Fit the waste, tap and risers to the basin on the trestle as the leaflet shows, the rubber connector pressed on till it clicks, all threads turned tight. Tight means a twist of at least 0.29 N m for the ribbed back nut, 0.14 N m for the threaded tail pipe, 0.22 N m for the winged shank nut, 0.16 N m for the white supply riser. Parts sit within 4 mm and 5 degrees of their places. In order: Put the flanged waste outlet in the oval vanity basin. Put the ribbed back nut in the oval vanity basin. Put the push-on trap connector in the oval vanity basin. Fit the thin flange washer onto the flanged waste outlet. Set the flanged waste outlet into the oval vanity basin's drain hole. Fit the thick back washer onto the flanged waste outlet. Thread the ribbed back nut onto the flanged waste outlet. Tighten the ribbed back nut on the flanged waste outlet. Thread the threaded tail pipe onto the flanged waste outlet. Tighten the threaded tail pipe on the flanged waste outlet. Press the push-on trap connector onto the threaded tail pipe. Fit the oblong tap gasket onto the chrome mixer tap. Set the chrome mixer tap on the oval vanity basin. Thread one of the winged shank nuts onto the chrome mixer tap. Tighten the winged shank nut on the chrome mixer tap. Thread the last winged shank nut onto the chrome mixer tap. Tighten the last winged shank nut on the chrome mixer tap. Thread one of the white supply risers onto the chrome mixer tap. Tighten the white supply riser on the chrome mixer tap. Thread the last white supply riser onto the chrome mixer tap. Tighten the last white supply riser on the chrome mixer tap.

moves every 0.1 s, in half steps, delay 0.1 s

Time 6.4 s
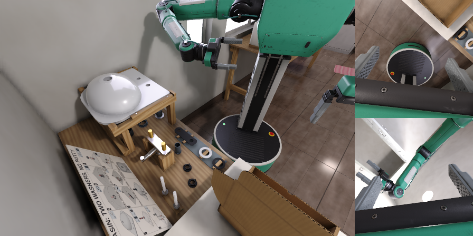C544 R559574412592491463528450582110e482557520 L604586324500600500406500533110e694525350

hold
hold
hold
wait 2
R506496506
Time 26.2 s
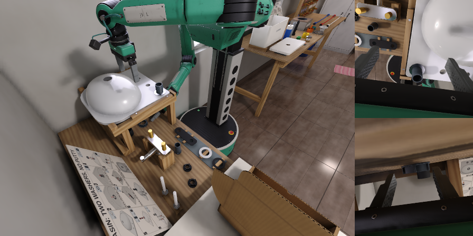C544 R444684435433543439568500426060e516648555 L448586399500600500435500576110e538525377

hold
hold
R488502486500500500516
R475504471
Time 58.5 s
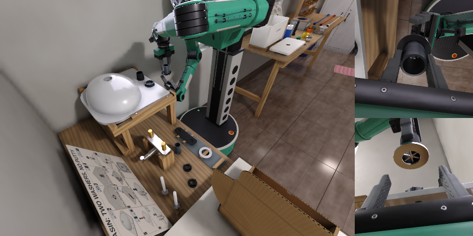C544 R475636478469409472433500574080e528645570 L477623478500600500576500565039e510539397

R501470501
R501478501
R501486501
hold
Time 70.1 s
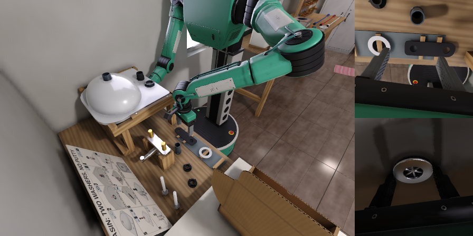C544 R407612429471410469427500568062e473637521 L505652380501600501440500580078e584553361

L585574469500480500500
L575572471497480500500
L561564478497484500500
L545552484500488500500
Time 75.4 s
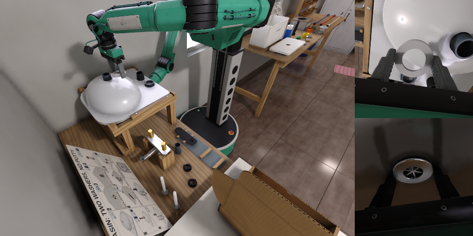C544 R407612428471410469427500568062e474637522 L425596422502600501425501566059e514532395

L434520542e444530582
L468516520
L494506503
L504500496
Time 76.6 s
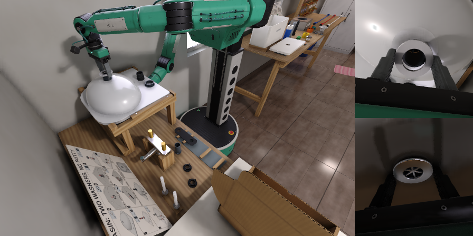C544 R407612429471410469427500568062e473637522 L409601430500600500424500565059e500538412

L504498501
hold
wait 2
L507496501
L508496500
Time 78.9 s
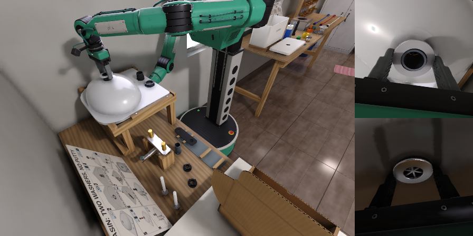C544 R407612429471410469427500568062e473637522 L408603430500600500424500565064e500540412

hold
hold
hold
L504506501
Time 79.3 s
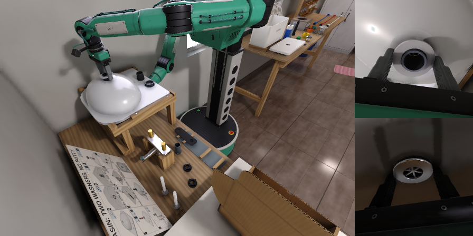C544 R407612429471410469427500568062e473637522 L408604429500600500424500565065e500540412

L504514501
L504510501
hold
hold
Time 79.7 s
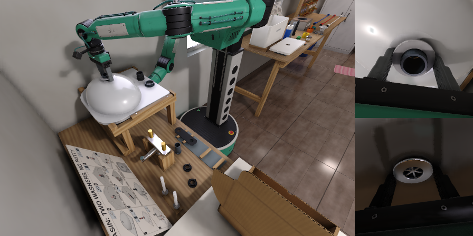C544 R407612429471410469427500568062e473637522 L408606429500600500424500565065e500542412

L504496504500500500514
hold
hold
L504498501
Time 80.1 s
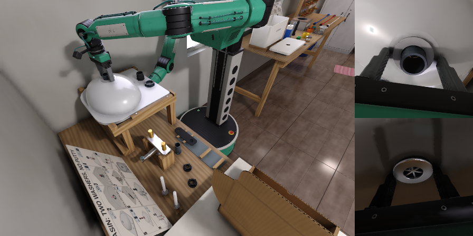C544 R407612429471410469427500568062e473637522 L408606430500600500424500565079e500542412

L504492501
L509460502
L517434508500502500500
L549462526500506500500e525468466
L584508547501510499500e537484445
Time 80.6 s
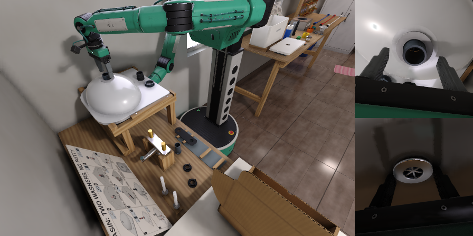C544 R407612429471410469427500568062e473637522 L410599430500600500425500566079e501538410

L598534552501514499500e539500443
L597546551501514499500e533512452
L596550550500514500500e534510458
L597550545499512501500
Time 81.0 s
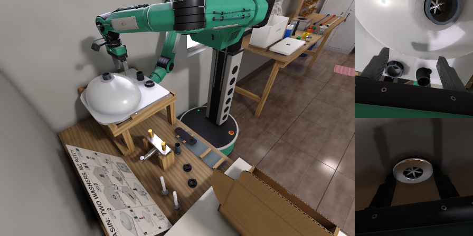C544 R406612429471410469427500568062e473637522 L429605441501600500431501572079e510535398

L598550538500508500500
L592550533501506499500
L573550527501504499500
L550546519e507522490
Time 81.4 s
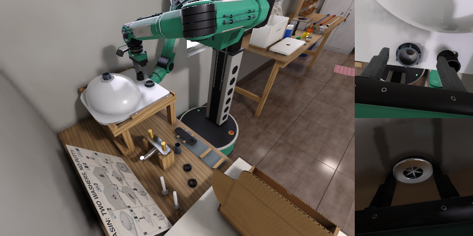C544 R406612429471410469427500568062e473637522 L449616449500600499436500577079e517538390

Re493494493 L527528512e503510497
hold
hold
L503496500
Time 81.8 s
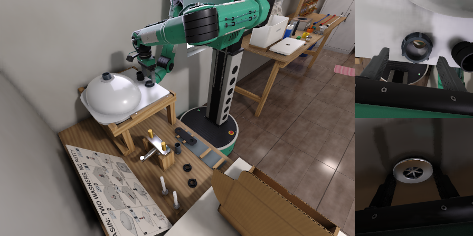C544 R406612429471410469427500568062e473637522 L455623452500600500437500578079e518540389

hold
hold
L499516504500504500497
L495534506
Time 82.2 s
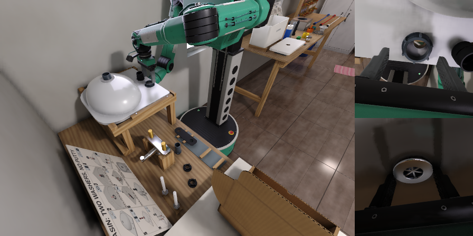C544 R406612429471410469427500568062e473637522 L455623451500600500437500578078e518540389

L496538504
L500532503
L504516501
L504502501
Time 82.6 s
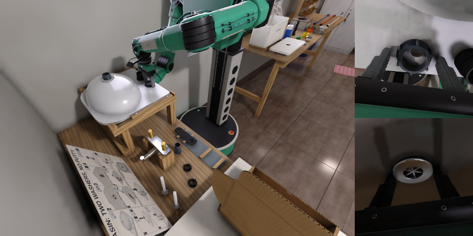C544 R406612429471410469427500568062e473637522 L454631452501600500438500579076e516545390

hold
hold
L503498503500502500468
hold
hold
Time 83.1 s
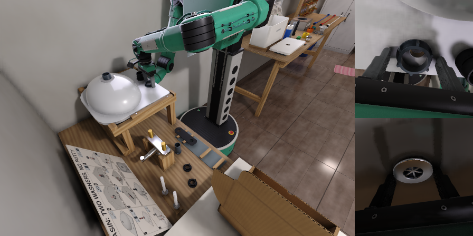C544 R406612429471410469427500568062e473637522 L454631452500600500439500579075e516546390

hold
hold
hold
L501488501496490504500
L500470503492476509500
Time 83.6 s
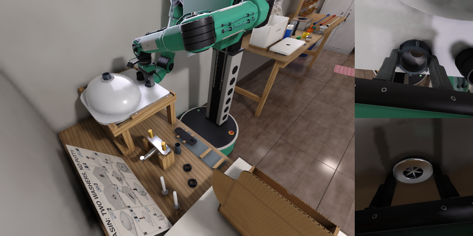C544 R406612429471410469427500568062e473637522 L454631452500600500438500579049e516546390

L497466503486458515500
L492480500477438519500e477466528
L483476495477424517500e469466540
L470452483486418509500e477472531
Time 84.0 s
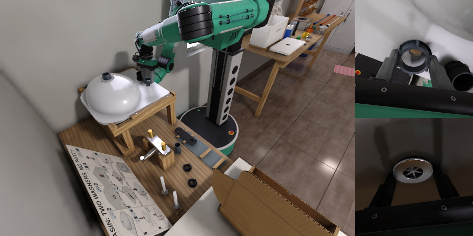C544 R406612429471410469427500568062e473637522 L452626452492598485413500549049e514539393

L459428473497420503500e491474516
L453416468508426500500e496480507
L446416467513432501500e500486503
L436422463514432502500e493492510
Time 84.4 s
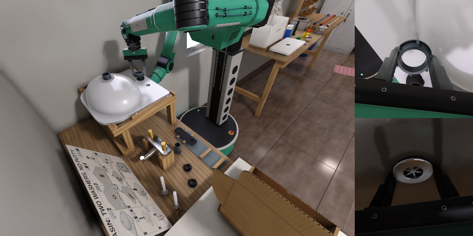C544 R406612429471410469427500568062e473637522 L442610446501598483400499491049e511533398

L426432465514432505500e484496521
L416442464513430507500e477498531
L409456466509432508500
L408468467506434508500
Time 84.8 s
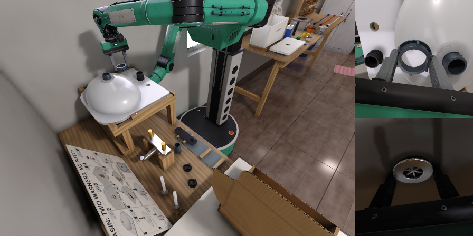C544 R406612429471410469427500568062e473637522 L424597437504600495419501441049e508531402

L418486471505442507500
L437508477502454507500
L463518487500472506500
L488510495499490504500
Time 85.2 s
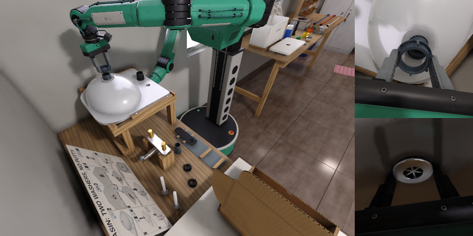C544 R406612429471410469427500568062e473637522 L407596431501600500449501414049e500535414

hold
hold
hold
L513506498
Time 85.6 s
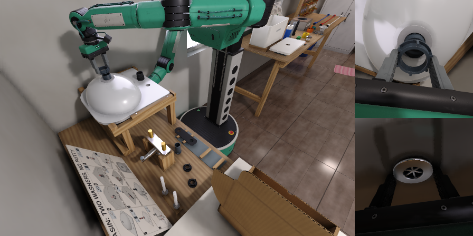C544 R406612429471410469427500568062e473637522 L406597431500600500451500413049e499537415

L518514495
L515514495
L508508500
L504502501
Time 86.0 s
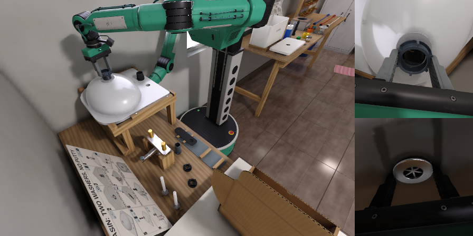C544 R406612429471410469427500568062e473637522 L408600430500600500450500413049e500538412

L503500503
hold
hold
L504500501500548500500e497504506
L504502501500596500500
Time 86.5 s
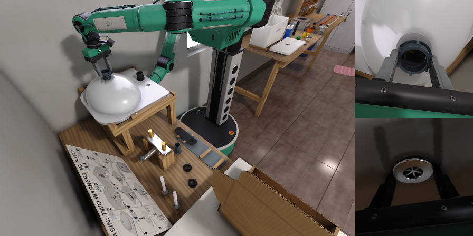C544 R406612429471410469427500568062e473637522 L408600430500600500450500413049e500538412

L507502501500612500500
L506500500500614500500e496510504
L506500500500614500500
L504500501500614500500
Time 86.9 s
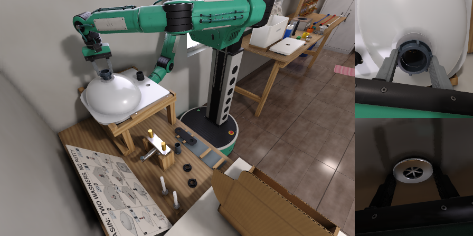C544 R406612429471410469427500568062e473637522 L408600430500600500403500474049e500539412

L504500501500614500500e497508506
L506500500500614500500
L506500500500614500500
L506500500500612500500e496512504
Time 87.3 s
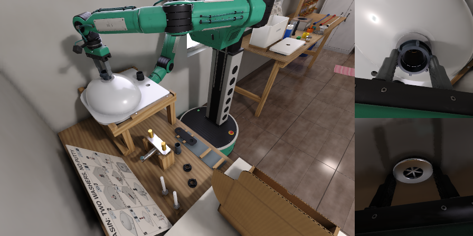C544 R406612429471410469427500568062e473637522 L408600430500600500418500558049e500540411

L506500500500614500500
L506498500500614500500e495508506
L506498500500612500500
L506498500500612500500
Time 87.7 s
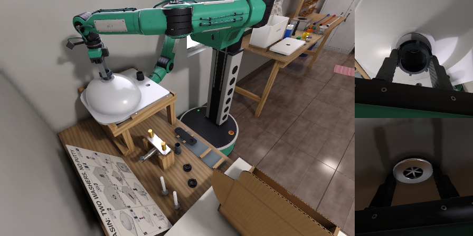C544 R406612429471410469427500568062e473637522 L408600430500600500492500600049e500541411

L506498500500612500500e499506504
R503490500 L506498500500614500500
L506496500500614500500
L506496500500612500500e499508504
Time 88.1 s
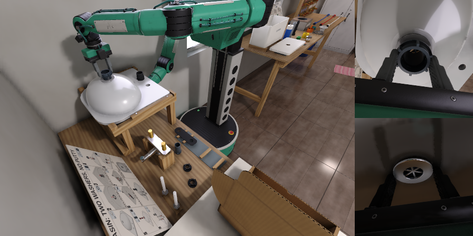C544 R406612429471410469427500568062e473637522 L408600430500600500571500570049e500542411

L506494500500612500500
L504494501500612500500e495504509
L504492501500614500500
L504490501500614500500e499498507
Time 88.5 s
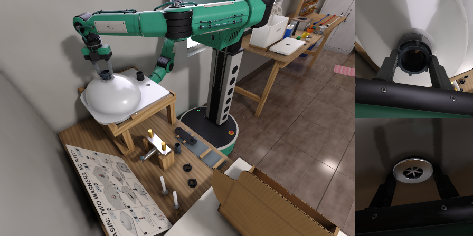C544 R406612429471410469427500568062e473637522 L408600430500600500600500491049e500543411

L504490501500612500500e499496507
L504488501500604500500
L504488501500564500500
L504488501500522500500
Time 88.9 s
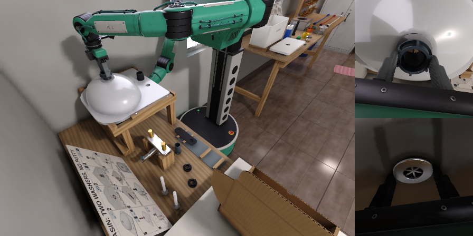C544 R406612429471409469427500568062e473637522 L408601430500600500559500419049e500543411

hold
hold
L504488501499500501519
hold
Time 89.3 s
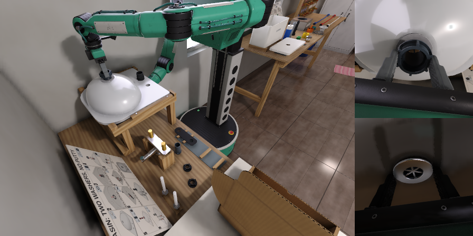C544 R406612429471409469427500568062e473637522 L408601430501600500551500414049e500543411

L507492501
hold
L506500500500492500500
L504504501500452500500
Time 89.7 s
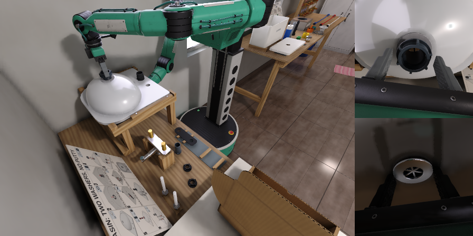C544 R406612429471410469427500568062e473637522 L408599430500600499551500414068e500543411

L504506501500408500500e499506507
L504504501501390501500
L504498498500388500500
L506498500500386500500e496500507
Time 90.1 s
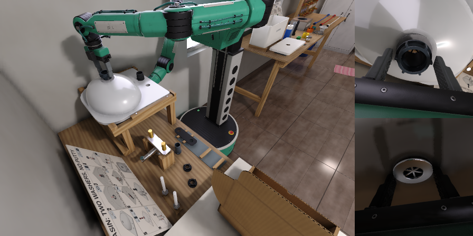C544 R406612429471410469427500568062e473637522 L408601430500600500590500456068e500543411

L504498501500386500500
L504496501500388500500e499498507
L504496501500388500500
L504496501499388501500
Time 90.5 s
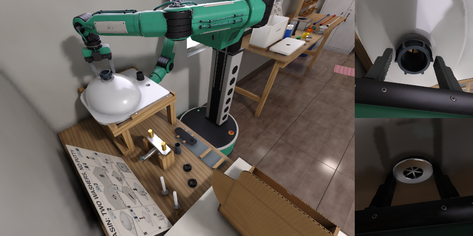C544 R406612429471410469427500568062e473637522 L408601430500600500591500541068e500543411

L504498501500388500500e499498507
L504496501500386500500
L504496501500388500500
L506498503500388500500e500500506
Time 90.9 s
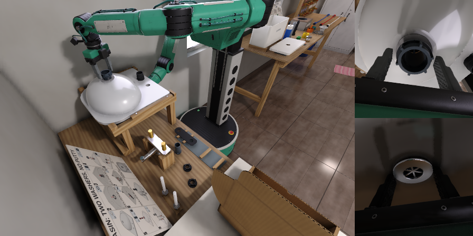C544 R406612429471410469427500568062e473637522 L408601429500600500527500596068e500542411

L506498500500388500500
L506496500499386501500
L504496501499386501500e496500507
L504496501501388501500
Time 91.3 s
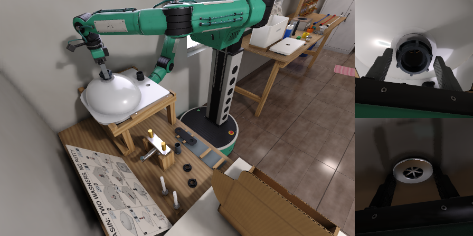C544 R406612429471410469427500568062e473637522 L408601430500600499444501583068e500541411

L504496501501388501500e497496506
L506498500500386500500
L504496501500388500500
L504498501500388500500e498498509
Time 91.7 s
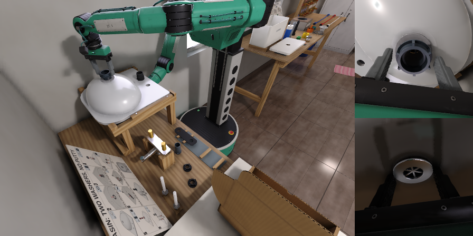C544 R406612429471410469427500568062e473637522 L408601429500600500401500510068e500540412

L506496500499386501500
L504496501499388501500
L504496501500396500500
L504496501500436500500e498498509
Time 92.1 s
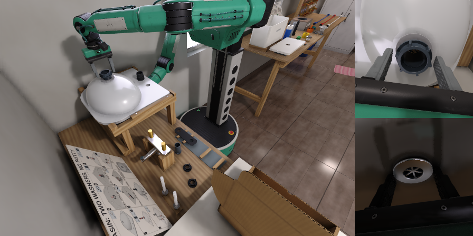C544 R406612429471410469427500568062e473637522 L408601430500600500428500430068e500539412

L506498503499478501500
hold
hold
L504496498
